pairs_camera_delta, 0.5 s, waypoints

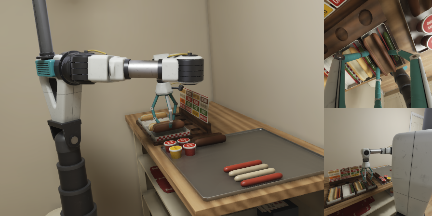R 27 73 1578, 10 96 25, -69 25 -68, 64, tips 0 -37 199, 36 20 200, -32 18 199. Base. Camera 504, -10 -97 -23

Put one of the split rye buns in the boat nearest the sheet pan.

position x=+4 y=+24 z=+5 rotation rx=+0.2 ry=+0.6 rz=-0.3 grip=-2 thumb thumb_x=+0 thumb_y=+0 thumb_z=+0 index index_x=-3 index_y=-3 index_z=+0 middle middle_x=-1 middle_y=+1 middle_z=+0 | base forward=+0 left=+1 turn_left=+0.0
